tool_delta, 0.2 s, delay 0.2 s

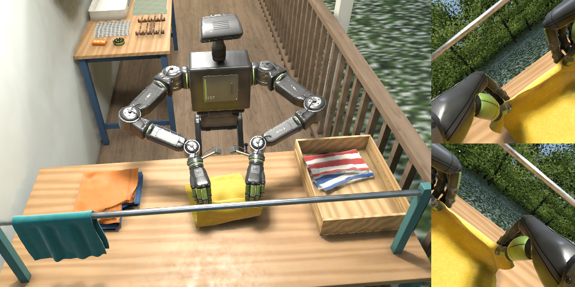R -64 1192 1004, 15 89 -43, 20 -46 -87, 2, tips 15 36 126, 20 52 126, 3 54 127, -13 47 121, -27 49 109. L 96 1194 1015, -11 89 -45, 9 46 88, 4, tips 18 -35 125, 21 -54 126, 4 -53 126, -13 -47 122, -28 -49 109. Base. Camera 2119, -2 66 75, 100 3 0

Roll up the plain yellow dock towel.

R506507443509501500498t503525491i500486495m501492496r500500500 L507491444490501500496t500480493i499513495m501507497r500500500l500500500 B500500500
